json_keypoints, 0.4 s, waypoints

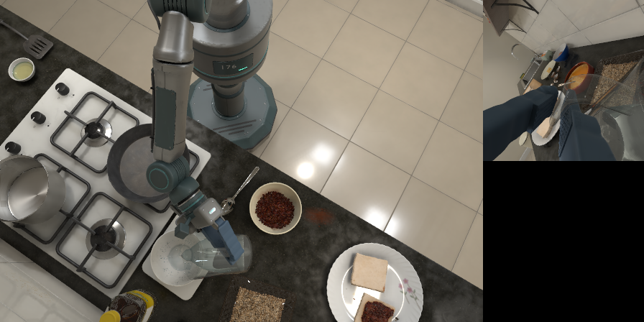R 814 -143 221, 86 42 -29, -7 -47 -88, 9. Camera 824 -131 1068, -26 7 -96, 23 97 0
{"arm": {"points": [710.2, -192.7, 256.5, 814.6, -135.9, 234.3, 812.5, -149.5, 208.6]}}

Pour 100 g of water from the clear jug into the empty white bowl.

{"arm": {"points": [709.1, -195.8, 257.7, 813.4, -140.7, 233.3, 812.1, -150.0, 215.2]}}
